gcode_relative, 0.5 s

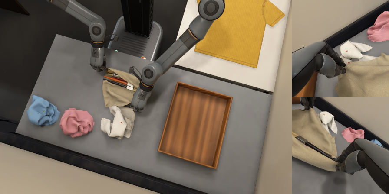R 487 18 66, 12 13 -98, 99 0 12, 0, tips 15 40 124, 24 49 125, 6 48 125, -13 47 121. L 637 237 100, 21 -17 -96, -98 -2 -21, 0, tips 16 -39 124, 24 -51 125, 6 -47 125, -13 -48 121. Base. Camera 787 349 1165, -19 -6 -98, -30 95 0

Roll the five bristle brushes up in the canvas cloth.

T1 G91 G1 X7.2 Y0.5 Z2.2 A0.2 B-0.9 C0.0 S0.0
